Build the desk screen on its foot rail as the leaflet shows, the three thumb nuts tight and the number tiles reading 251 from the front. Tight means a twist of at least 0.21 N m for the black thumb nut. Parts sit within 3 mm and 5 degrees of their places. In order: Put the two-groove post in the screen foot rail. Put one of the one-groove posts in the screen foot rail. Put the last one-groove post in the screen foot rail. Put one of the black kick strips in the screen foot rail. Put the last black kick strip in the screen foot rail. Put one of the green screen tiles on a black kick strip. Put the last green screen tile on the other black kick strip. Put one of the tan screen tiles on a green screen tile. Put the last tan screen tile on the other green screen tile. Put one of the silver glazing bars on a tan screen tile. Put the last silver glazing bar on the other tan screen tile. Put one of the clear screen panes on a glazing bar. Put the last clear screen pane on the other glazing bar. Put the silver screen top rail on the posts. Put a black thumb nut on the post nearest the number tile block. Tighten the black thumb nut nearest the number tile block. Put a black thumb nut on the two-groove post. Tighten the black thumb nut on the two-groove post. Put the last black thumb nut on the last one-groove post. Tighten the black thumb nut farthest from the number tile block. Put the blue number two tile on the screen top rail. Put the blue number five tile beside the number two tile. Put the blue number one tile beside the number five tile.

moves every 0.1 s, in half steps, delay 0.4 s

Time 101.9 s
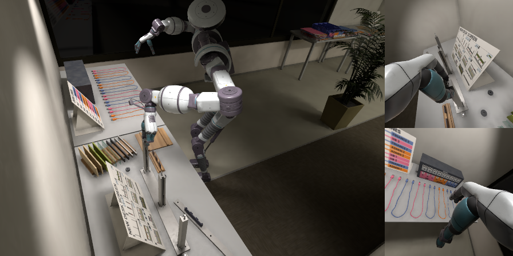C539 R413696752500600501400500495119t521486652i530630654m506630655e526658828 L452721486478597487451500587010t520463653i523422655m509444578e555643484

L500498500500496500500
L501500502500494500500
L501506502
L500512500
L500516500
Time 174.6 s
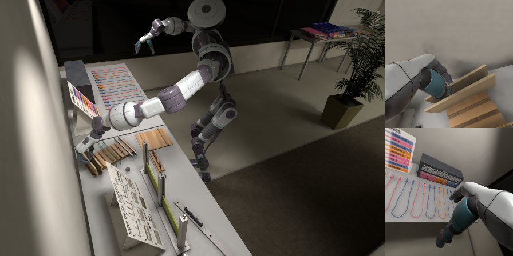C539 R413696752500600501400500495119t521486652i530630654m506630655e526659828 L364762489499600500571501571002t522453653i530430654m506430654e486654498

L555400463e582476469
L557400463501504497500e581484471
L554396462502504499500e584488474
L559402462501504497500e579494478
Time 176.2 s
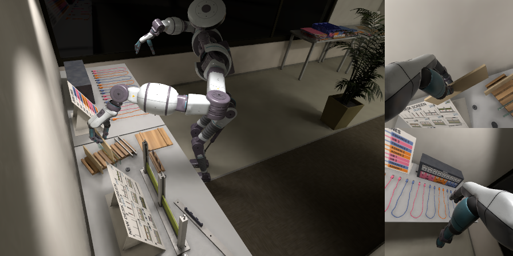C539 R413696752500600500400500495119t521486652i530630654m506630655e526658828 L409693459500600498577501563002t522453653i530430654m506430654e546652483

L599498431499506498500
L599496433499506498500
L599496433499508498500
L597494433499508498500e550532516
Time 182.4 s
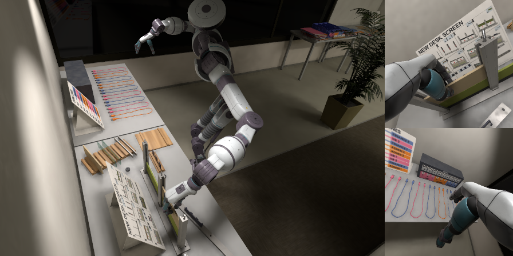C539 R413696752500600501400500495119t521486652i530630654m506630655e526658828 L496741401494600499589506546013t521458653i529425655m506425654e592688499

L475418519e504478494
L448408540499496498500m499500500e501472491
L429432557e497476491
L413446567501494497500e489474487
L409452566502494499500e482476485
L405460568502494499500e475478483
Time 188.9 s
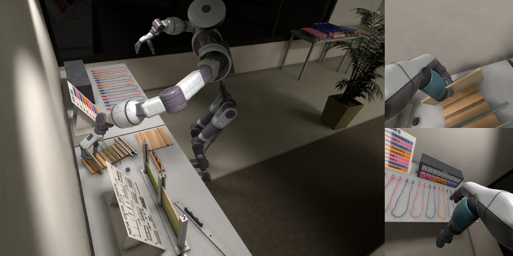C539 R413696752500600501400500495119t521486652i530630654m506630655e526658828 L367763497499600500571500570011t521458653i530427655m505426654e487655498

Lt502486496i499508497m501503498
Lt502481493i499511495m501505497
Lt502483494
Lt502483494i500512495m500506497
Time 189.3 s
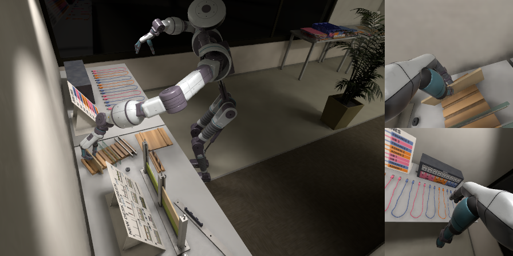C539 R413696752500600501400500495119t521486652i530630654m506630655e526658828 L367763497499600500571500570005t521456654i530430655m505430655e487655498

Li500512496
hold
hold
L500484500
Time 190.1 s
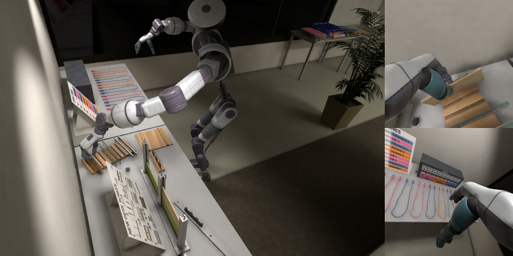C539 R413696752500600501400500495119t521486652i530630654m506630655e526658828 L367763497499600500571500570002t521453653i530431655m506430654e487655498

L586432467499508498500
L589436464499508498500
L587438465499508498500
L587440465499508498500
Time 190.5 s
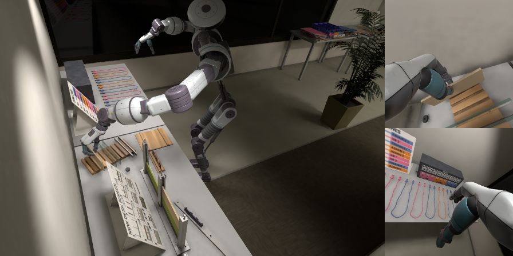C539 R413697752500600500400500495119t521486652i530630654m506630655e526658828 L375750494499600500573501569002t521453653i530431655m506430654e500650492

L587436465499508498500
L589436464499508498500
L591436463499508496500
L591440463501508496500
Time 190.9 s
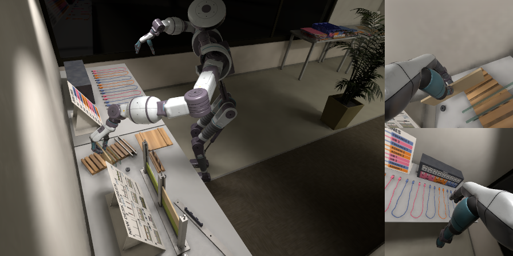C539 R413696752500600500400500495119t521486652i530630654m506630655e526659828 L393737487499600499576502565002t521453653i530431655m506430654e523650485

L589438464501508497500e606528505
L588438467499508498500e603534508
L590438466499508498500e598538512
L589436464499508498500
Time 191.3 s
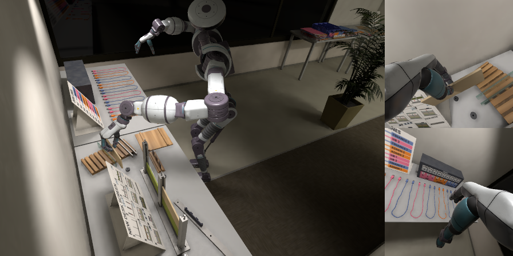C539 R413696752500600500400500495119t521486652i530630654m506630655e526659828 L411725480500600498580501560002t521453653i530431655m506430654e545653483

L591438463501508497500
L589436464499508498500
L589438464499508498500e574528523
L587438465499508498500e566532523
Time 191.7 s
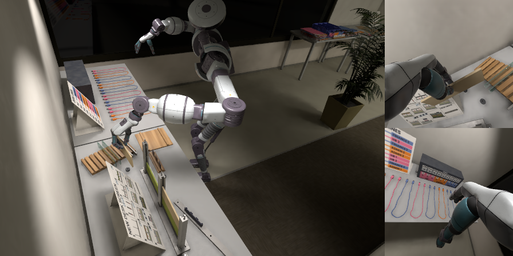C539 R413696752500600500400500495119t521486652i530630654m506630655e526658828 L428712473500600497583502556002t521453653i530431655m506430654e566660485

L590438466499508498500e562530525
L591444463499508496500e560526525
L589452464499506496500e556520525
L568472471501504497500e541514519
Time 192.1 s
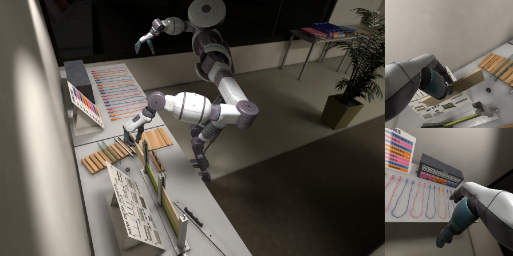C539 R413696752500600500400500495119t521486652i530630654m506630655e526659828 L446700467500600496586502551002t521453653i530431655m506430654e581666490

L543496483501504497500e528508513
L516506492e508506506
L503508497
hold
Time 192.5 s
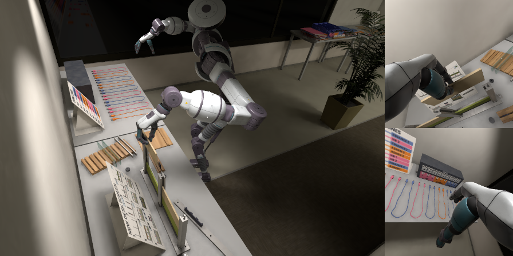C539 R413696752500600500400500495119t521486652i530630654m506630655e526659828 L463691460501600495588502547002t521453653i530431655m506430654e593671495

hold
hold
hold
hold
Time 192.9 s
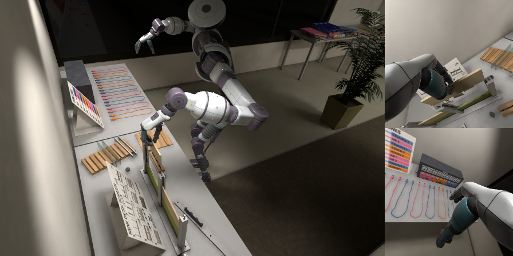C539 R413696752500600501400500495119t521486652i530630654m506630655e526658828 L465692459501600496589501546002t521453653i530431655m506430654e594672496

hold
L498522501499498503500
L497542503498498505500
L499552503499498504500
L498542501e513510508
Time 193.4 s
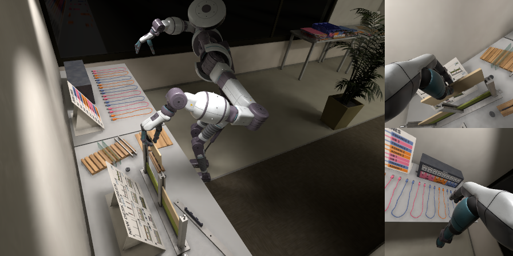C539 R413696752500600501400500495119t521486652i530630654m506630655e526658828 L465692459501600496589501546002t521453653i530431655m506430654e594672496

L498528501e508512506
L497514503501500502500
L498508501506500504500
L503510497510500505500
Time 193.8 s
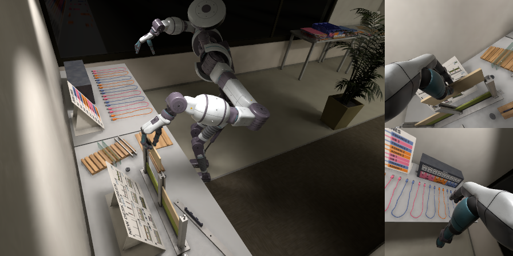C539 R413696752500600501400500495119t521486652i530630654m506630655e526658828 L465700459499600495588503547002t521453653i530431655m506430654e597673497

L504510494508500504500
L502506495
hold
L500500500
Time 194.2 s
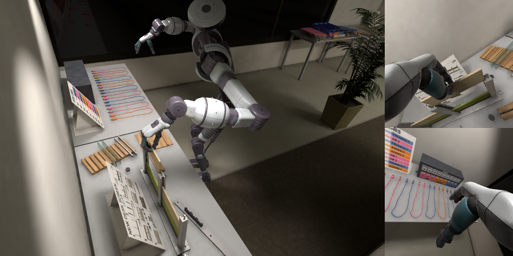C539 R413696752500600501400500495119t521486652i530630654m506630655e526658828 L464703460498600498588503548002t521453653i530431655m506430654e597675498

hold
hold
hold
L500540500e508508506
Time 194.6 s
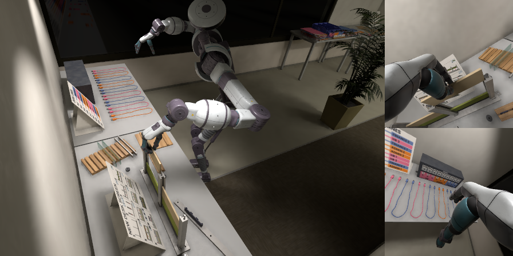C539 R413696752500600501400500495119t521486652i530630654m506630655e526658828 L465704459496600500588503548002t521453653i530431655m506430654e598675498

L500580500e514514510
L503606501e515516512
L504602501501500502500e515514512
L503602501e512516511
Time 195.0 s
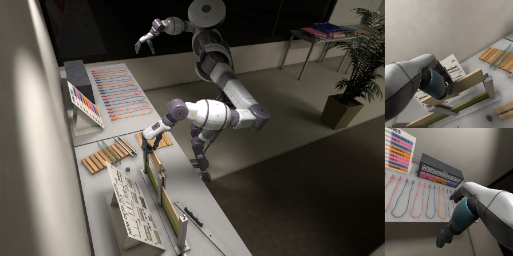C539 R413696752500600501400500495119t521486652i530630654m506630655e526658828 L465706459496600500588503547002t521453653i530431655m506430654e598675498

L503600501501500502500e507516508
L501578502e502516506
L502554499
L500528500
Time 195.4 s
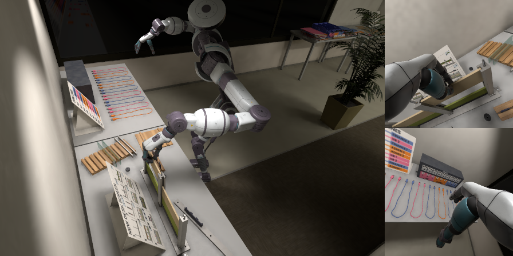C539 R413696752500600501400500495119t521486652i530630654m506630655e526658828 L465727459496600500588503548002t521453653i530431655m506430654e601678500

hold
hold
hold
hold
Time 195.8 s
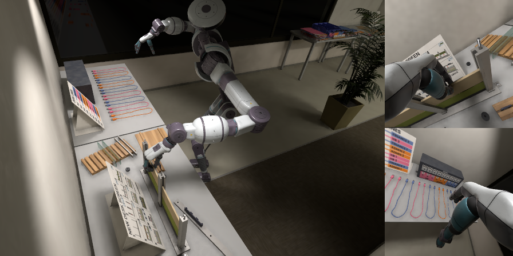C539 R413696752500600501400500495119t521486652i530630654m506630655e526658828 L465740459496600500588503547002t521453653i530431655m506430654e601680501

Lt501492498i500506498m500503499
Lt500501500i500501500m500501500
Li500499500m500499500
hold
Lt500500499i500499500m500499500
Lt500501500i500499500m500498500
Lt500503500i500497500m500496500
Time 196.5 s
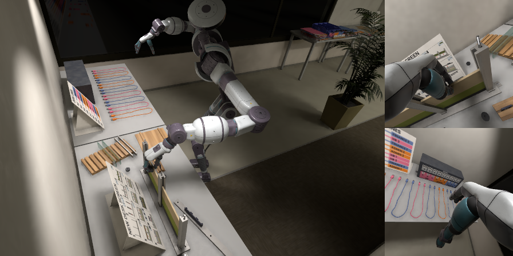C539 R413696752500600501400500495119t521486652i530630654m506630655e526658828 L465740459496600500588504548005t521455653i530430655m506430654e601680501

Li500497499
Li500497500m500499500
hold
hold
hold
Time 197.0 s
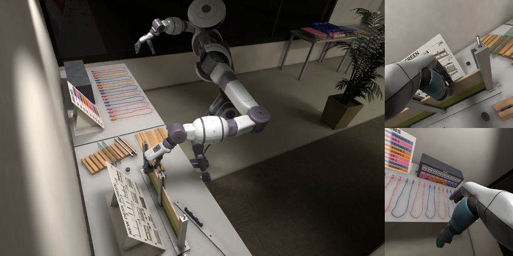C539 R413696752500600501400500495119t521486652i530630654m506630655e526658828 L465740459496600500588504548010t521457653i530428655m506426654e601680501

L494456508e499496498
L487412517500498500500e491488493
L469392539502496499500e479482484
L454406557501494497500e463476475
L444418569501492496500e453478470
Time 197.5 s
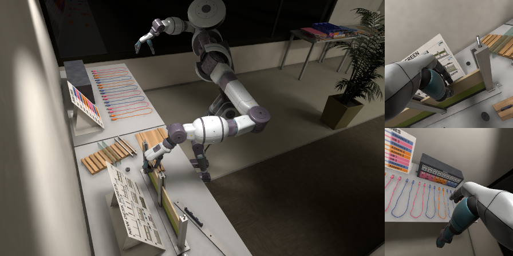C539 R413696752500600501400500495119t521486652i530630654m506630655e526658828 L465740459496600500588503548012t521458653i530425655m506426654e601680501

L441420572501492496500e442478468
L441424574501492497500
L440436576501492497500
L437478580501492497500
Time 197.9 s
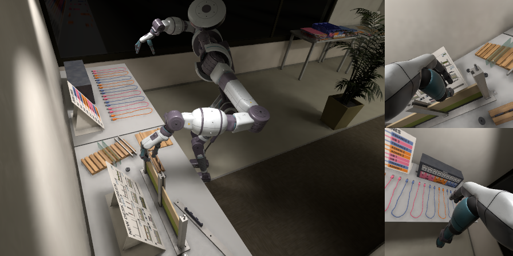C539 R413696752500600501400500496119t521486652i530630654m506630655e526658828 L459720468496600501586503550012t521458653i530425655m506426654e595676497

L433524581501492497500e422464471
L436562576501492497500e425474476
L440576570501492497500
L444582569502492499500
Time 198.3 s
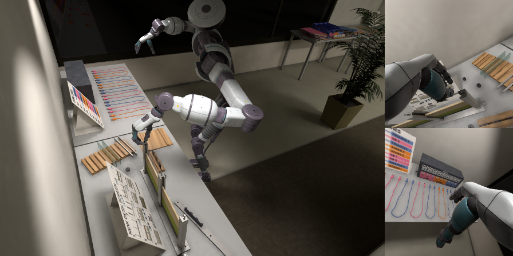C539 R413696752500600501400500495119t521486652i530630654m506630655e526658828 L447706483498600501583501556012t521458653i530425655m506426654e582669490

L444584569502492499500
L444584569502494499500
L444584569501494497500m500499500
L444584569502494499500
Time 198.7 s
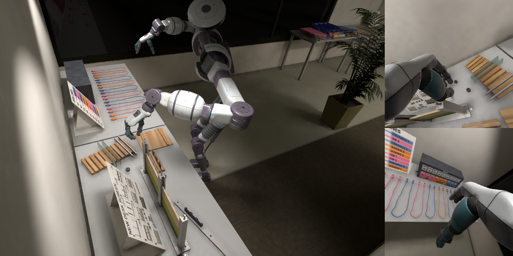C539 R413696752500600501400500495119t521486652i530630654m506630655e526658828 L434718498500600502580499560012t521458653i530425655m506426654e566663485

L444582569500492500500
L444582569500492500500e365466508
L444582569502492499500
L443582567502492499500
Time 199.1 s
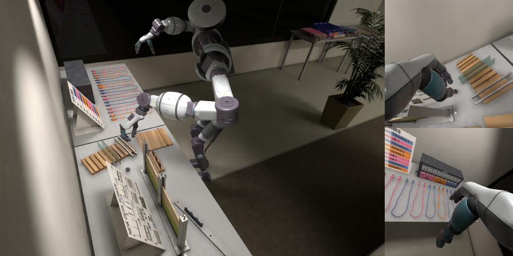C539 R413696752500600501400500495119t521486652i530630654m506630655e526658828 L423735512501600503577497564013t521458653i530425655m506426654e544654483

L447580566501494497500
L461558550500496500500
L477534530e451518517
L492514513501498502500e489522504
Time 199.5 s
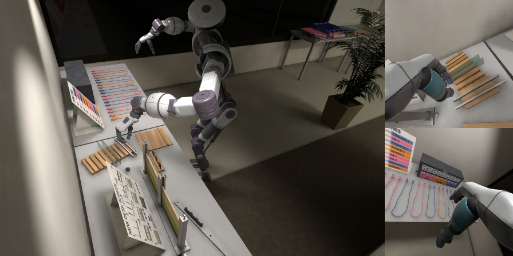C539 R413696752500600501400500496119t521486652i530630654m506630655e526658828 L411751525502600504573496568013t521458653i530425655m506425654e517649486

L498506505e500520500
hold
L498498501500500500500
hold
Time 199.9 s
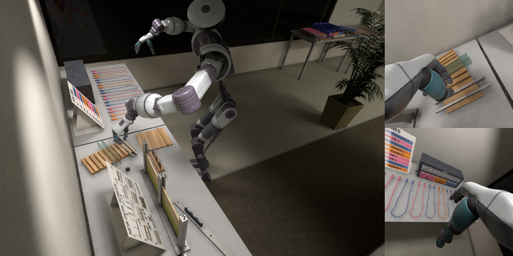C539 R412696752500600501400500495119t521486652i530630654m506630655e526657828 L404762534502600504571496570013t521458653i530425655m506425654e503651490

hold
hold
hold
hold
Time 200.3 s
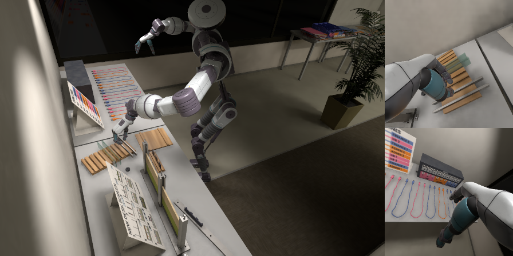C539 R413696752500600501400500495119t521486652i530630654m506630655e526658828 L404762535502600504571495571013t521458653i530425655m506425654e503653490

hold
hold
L499528496
L499552496e487532507
L501562497
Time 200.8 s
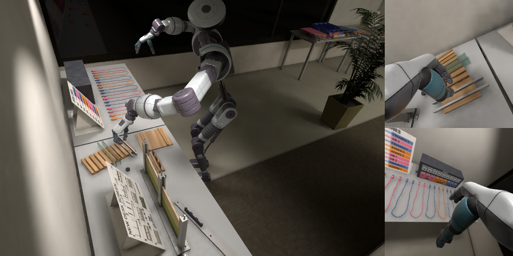C539 R413696752500600501400500495119t521486652i530630654m506630655e526658828 L404762534502600504571495571013t521458653i530425655m506425654e504653490

L500548500
L501532502
L501520502
L500510500
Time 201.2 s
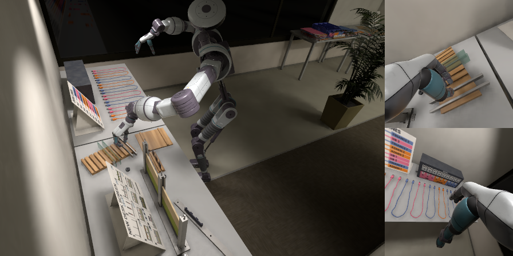C539 R413696752500600501400500495119t521486652i530630654m506630655e526658828 L404770534503600504571495571013t521458653i530425655m506425654e502657491

hold
hold
Li499500500
hold
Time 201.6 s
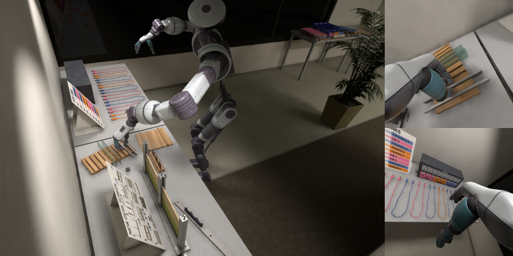C539 R413696752500600501400500495119t521486652i530630654m506630655e526658828 L404775534502600504571496571013t521458653i530426655m506425654e500659492

hold
Lt500497500i500503500m500503500
Lt500496500i500505500m500505500
Lt500496500m500505500
L502504499499502498500t500496500i500506500m500505500
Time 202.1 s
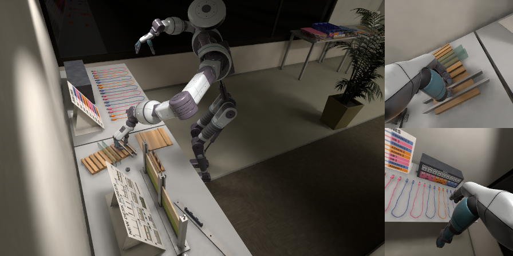C539 R413696752500600500400500495119t521486652i530630654m506630655e526658828 L404775534502600504571496571012t521458653i529426654m506425654e500659492

Lt500501500i500506500m500501500
Lt500496499i500503499m500501499
Lt501489496i500506497m500502498
Lt502482494i500509496m500505498
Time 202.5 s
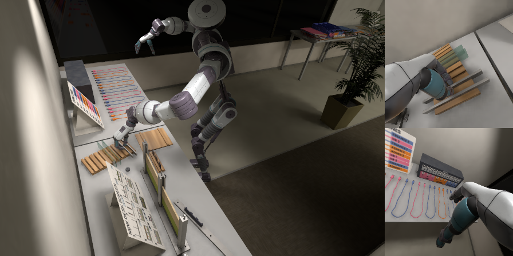C539 R413696752500600501400500495119t521486652i530630654m506630655e526658828 L404775534502600504571496570005t521455653i529430655m506430655e500659492

Lt502483494i500511495
Lm501506498
hold
hold
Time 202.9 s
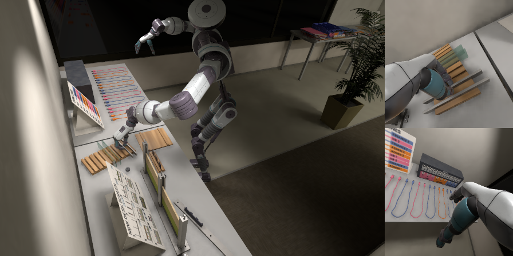C539 R413696752500600501400500495119t521486652i530630654m506630655e526658828 L404775534502600504571496570003t522454653i530431655m506430654e500659492

L501492502t501484495
L501482502
L500474500
L502476499
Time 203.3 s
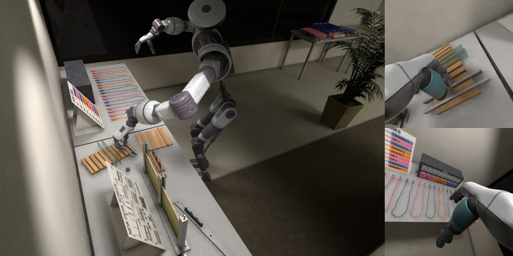C539 R413696752500600501400500495119t521486652i530630654m506630655e526658828 L404775534503600504571496570002t522454653i530431654m506431654e500659492

L502484499
hold
hold
L498500501
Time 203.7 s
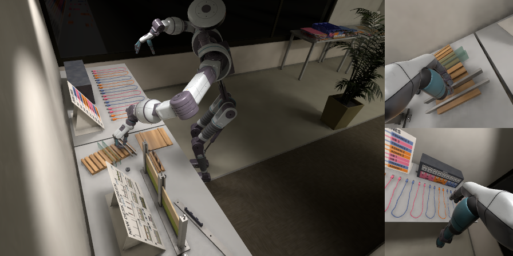C539 R413696752500600500400500495119t521486652i530630654m506630655e526658828 L404771534503600504571495570002t522454653i530431654m506431654e502658491

hold
hold
hold
L514464480
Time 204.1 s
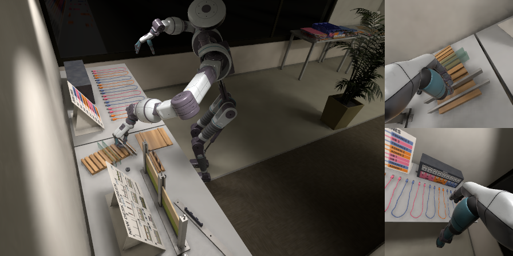C539 R413696752500600501400500495119t521486652i530630654m506630655e526658828 L404770534503600504571495570002t522454653i530431654m506431654e502658491

L530428458500502500500
L545408435500504500500
L553418428
L553422424499504498500
L552424424499506498500
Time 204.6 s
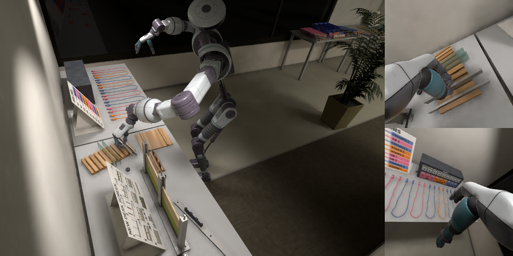C539 R412697752500600500400500495119t521486652i530630654m506630655e526658828 L405766532503600503571496570002t522453653i530431654m506431654e509656488

L550424425499506498500
L552424424499504498500
L552422424500504500500e607510502
L552422424498506501500e603516508
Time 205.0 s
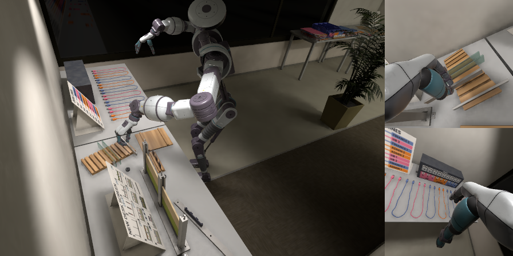C539 R413696752500600500400500495119t521486652i530630654m506630655e526659828 L416749517503600503573496568002t522453653i530431654m506431654e533654483

L552424424497506499500e595524511
L550422425499504498500
L551428422499504498500
L552430420499504498500
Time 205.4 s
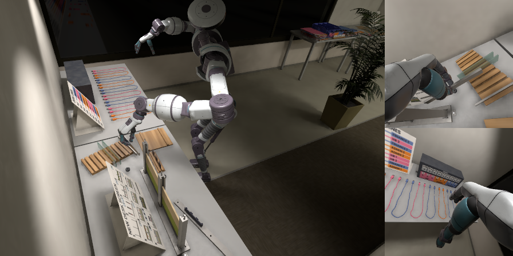C539 R413696752500600500400500495119t521486652i530630654m506630655e526659828 L426734502503600503576496565002t522453653i530431654m506431654e555656483

L557440416499506498500
L560452413499506498500e566518519
L563462408499506498500e562520518
L564464405500506500500e555520518
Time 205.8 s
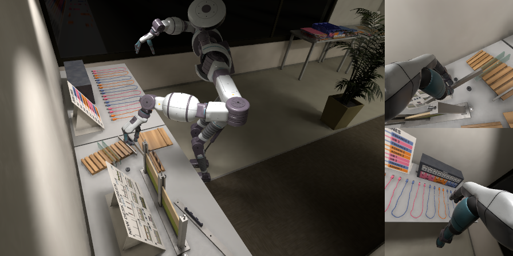C539 R413696752500600500400500495119t521486652i530630654m506630655e526658828 L437719487504600501578496562002t522454653i530431654m506431654e571659486

L564466405497506499500e548514517
L564468405497506499500t502484494m500507496e544514516
L564474405497506499500e534510513
L565482403499506498500e530510513
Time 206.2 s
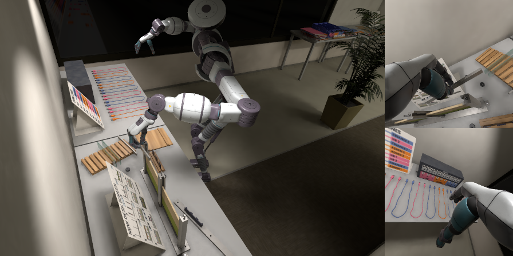C539 R413696752500600500400500495119t521486652i530630654m506630655e526658828 L449709469505600501581495559002t522454653i530431654m506431654e584663490

L565490403499506498500e525508510
L567494402500506500500e520506508
L567496402498506501500e517504507
L567494402497506499500e510504505
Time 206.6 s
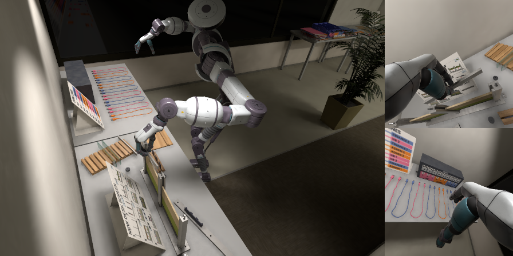C539 R413696752500600500400500495119t521486652i530630654m506630655e526658828 L462704450505600500583496555002t522454653i530431654m506431654e591665493

L567494402497506499500e503504501
L566494400497506499500e495502498
L566496400497506499500e490500495
L563498408497506499500e485500493
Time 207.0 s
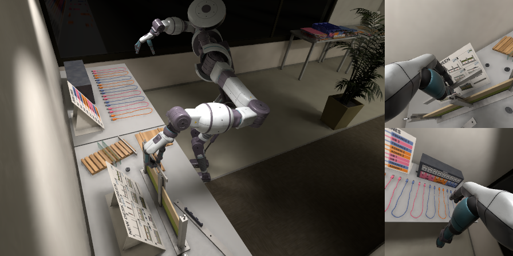C539 R413696752500600500400500495119t521486652i530630654m506630655e526658828 L476702430505600500586496551002t522454653i530431654m506431654e594666495

L546502433
L526504461
L509504484
L501504496
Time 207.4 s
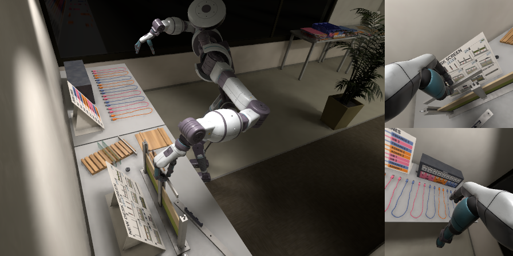C539 R413696752500600500400500495119t521486652i530630654m506630655e526658828 L490702410506600499588495548002t522454653i530431654m506431654e593667494

L498504501
hold
hold
hold
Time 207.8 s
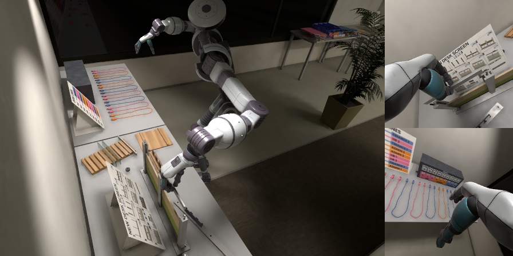C539 R413696752500600501400500495119t521486652i530630654m506630655e526658828 L495702403506600498588496547002t522454653i530431654m506431654e591666494

hold
hold
hold
hold
hold
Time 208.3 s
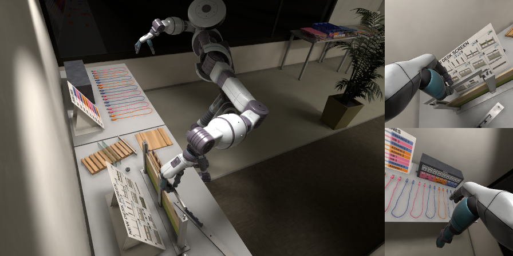C539 R413696752500600501400500495119t521486652i530630654m506630655e526658828 L494703403506600498588496547002t522454653i530431654m506431654e592666494

hold
L498524501500504500500
L496546501499506498500
L498556501
L498546501e501514502
L499528503501500502500e503512503
L498514505e500508500
L499506503506500504500
